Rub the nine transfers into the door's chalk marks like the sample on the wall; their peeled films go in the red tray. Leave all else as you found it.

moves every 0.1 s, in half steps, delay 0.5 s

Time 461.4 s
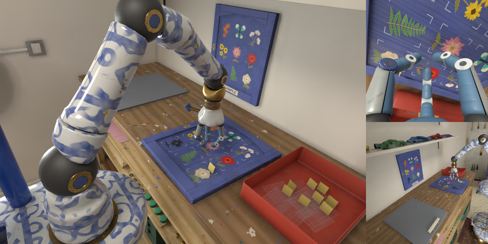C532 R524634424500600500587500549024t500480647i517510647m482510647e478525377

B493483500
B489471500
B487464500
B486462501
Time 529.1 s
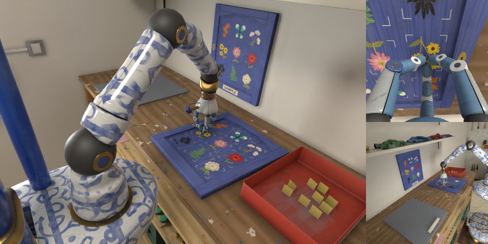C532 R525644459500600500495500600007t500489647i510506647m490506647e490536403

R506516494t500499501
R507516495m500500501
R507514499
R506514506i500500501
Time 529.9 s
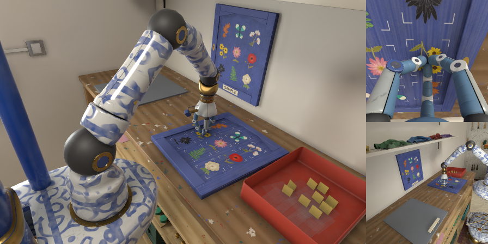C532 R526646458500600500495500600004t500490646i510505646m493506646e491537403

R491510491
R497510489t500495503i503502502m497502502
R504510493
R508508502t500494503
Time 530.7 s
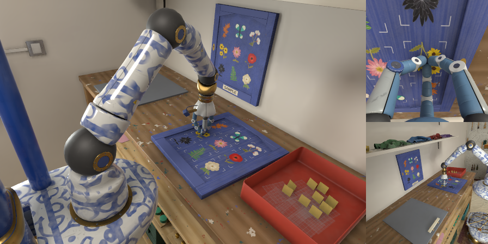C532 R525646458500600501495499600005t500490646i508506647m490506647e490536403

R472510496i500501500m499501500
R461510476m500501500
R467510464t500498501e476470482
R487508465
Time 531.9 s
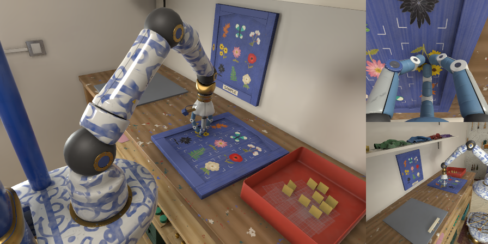C532 R527646461500600500495500600009t500488647i511506647m490506647e490538405

R490508476
R523508495m501500500
R547508514
R550506525t500496502i501500500
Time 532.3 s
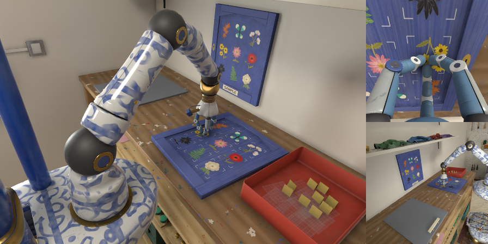C532 R525646456500600501495499600007t500489646i509506647m490506647e489535402

R536492522
R517478511
R475478491t500499500
R439488474t500502498
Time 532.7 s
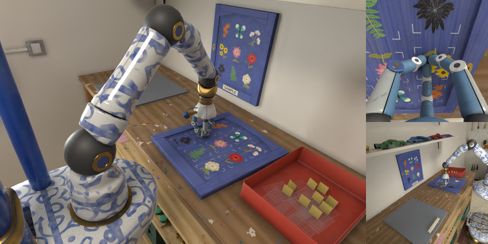C532 R528646455500600500495500600006t500489647i510506647m490506647e490535402

R420498463
R416500461
R415502460
R420504463
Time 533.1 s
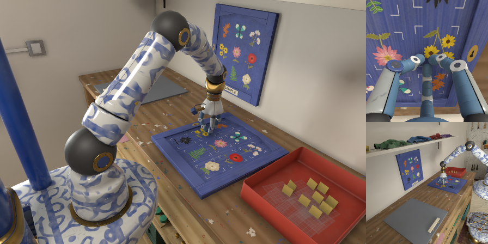C532 R530642457500600500495500600008t500486648i510506647m490506647e491536402

R449504477
R480504491
hold
R500502500
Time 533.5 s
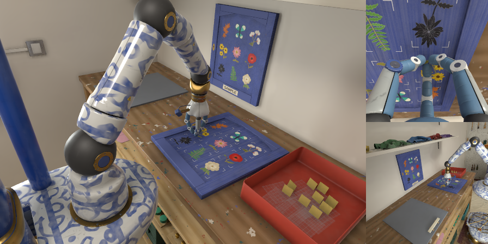C532 R513642449500600501495499600007t500488646i510506647m490506647e481527396

R500502500
R491512495
R484522491
R488524493
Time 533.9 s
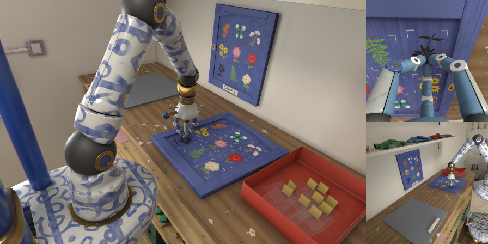C532 R506642446500600501495499600007t500488646i510506647m491506647e478524394

R496520495
R499516497
R501516498m499500500
R501516498
R503516495i499500501
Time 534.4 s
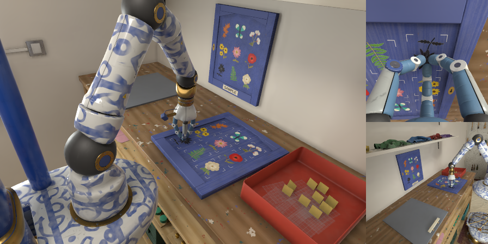C532 R504644445500600500495500600007t500488646i510506647m491506647e478525395

R506516494i499499500m500499500
R507516495t500503498i494496497m505496497
R507514499t500507497i490494495m510494495
R506512506t500507497i490494494m510494494
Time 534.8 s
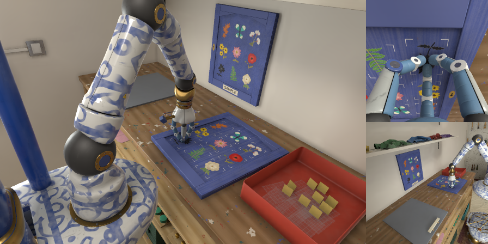C532 R504646445500600501495499600007t500489646i510506646m491506646e478525395

R501510510t500506497i490495494m510494494
R496508511t500505498i491496495m509495495
R488508505t500504498i493496496m507496496
R487508499
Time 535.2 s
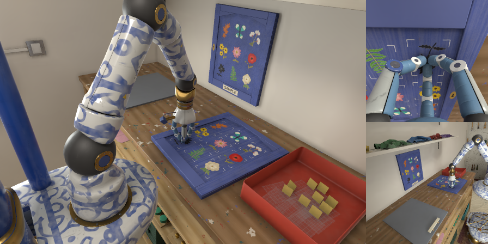C532 R504646444500600501495499600001t500492644i507504645m493504645e479525395

R493506492t500503499i494497497m506496497
R499506490m506497497
R504506493i495497497m505497497
R508506502t500502499
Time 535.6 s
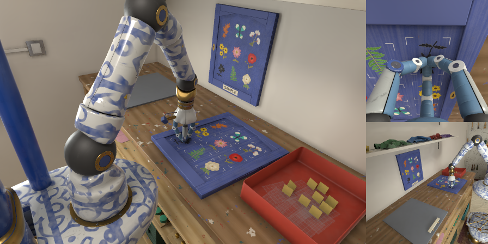C532 R504646446500600500495500600000t500493644i506503644m494503644e479526396

R512504516t500501500i497498498m503497498
R512504527t500501500i497499499m503498499
R504504530t500496502i503502502m496502502
R493504521t500495503
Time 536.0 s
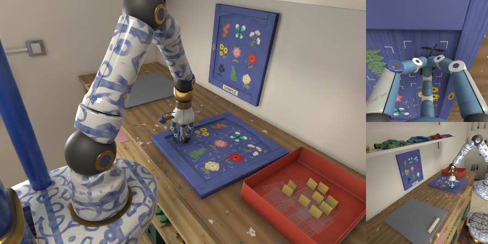C532 R503646444500600501495499600000t500493644i506504644m494504644e478525396

R474506502
R459506480500500500500t500496502
R464506466t500496502i502501501m499501501
R484508466t500495502
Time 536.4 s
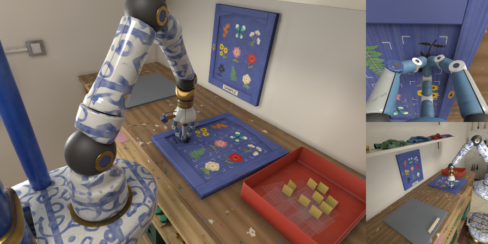C532 R505646448500600500495500600000t500492645i507504645m493504645e479527398

R514508487
R537508511
R552508522t500496502m498500501
R549508515
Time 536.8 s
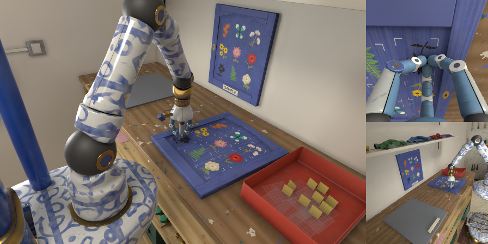C532 R499646447500600500495500600005t500490646i509505646m490505646e476524396

R518508492
R483508473
R460508464t500496502
R456508467
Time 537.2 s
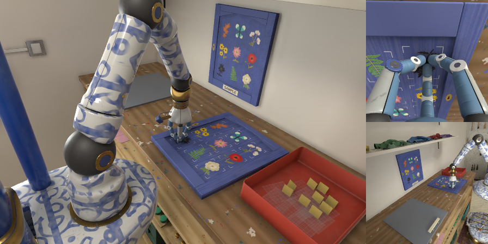C532 R503646446500600500495500600007t500488646i510505647m491506646e479526397

R486508476
R518508487
R545508506t500496502m499500501
R550506521
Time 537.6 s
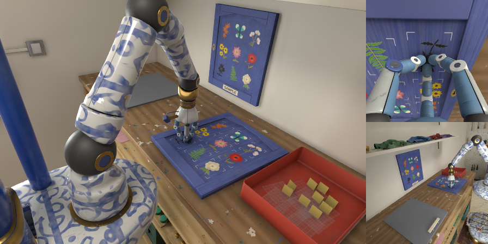C532 R505646444500600500495500600007t500489646i510506647m490506646e478524394

R540494522t500497502
R528482511
R529478480t500501500
R539486450t500503498m501500499
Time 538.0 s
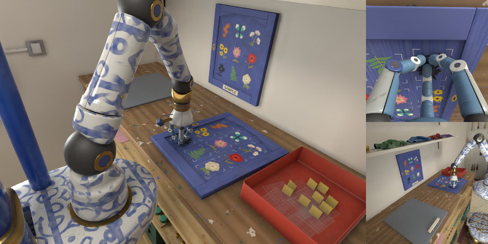C532 R503646440500600500495500600007t500488647i510506647m490506647e479524393

R547496430
R546502429
R529504452
hold
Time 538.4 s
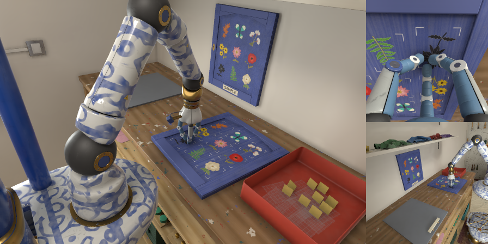C532 R511643443499600500495500600010t500485649i510506647m489506647e481524392

R501502498
hold
R498504499
R491512491
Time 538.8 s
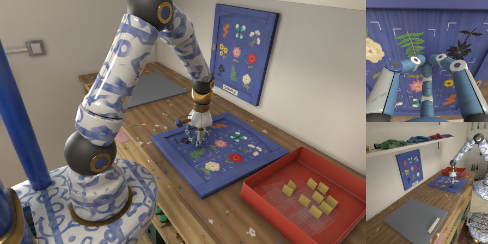C532 R520642429499600501495499600007t500488647i510506647m490506646e483522386

R486520483
R489522487
R494520494
R500518500
